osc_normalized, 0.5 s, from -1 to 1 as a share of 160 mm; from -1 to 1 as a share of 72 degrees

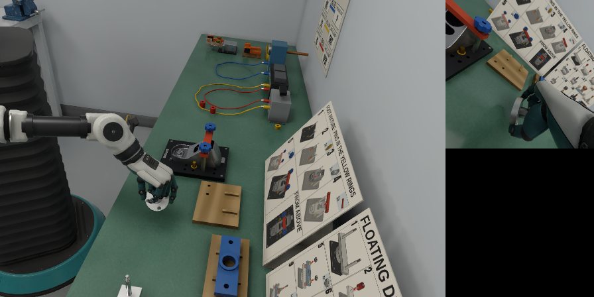R 399 -583 883, -3 -7 -100, 87 -50 1, 37, tips 13 12 124, 13 82 125, 6 45 63, -10 43 56, -22 41 51. Base. Camera 247 -1192 1511, 38 71 -59, 91 -40 10

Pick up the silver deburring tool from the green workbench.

[0.045, 0.236, 0.001, 0.342, -0.198, -0.001, 0.55, 0.000, 0.000, 0.000, 0.000, 0.000, 0.000, 0.000, 0.000, 0.000, 0.000, 0.000, 0.000, 0.000, 0.000, 0.000, 0.000, 0.000, 0.000]
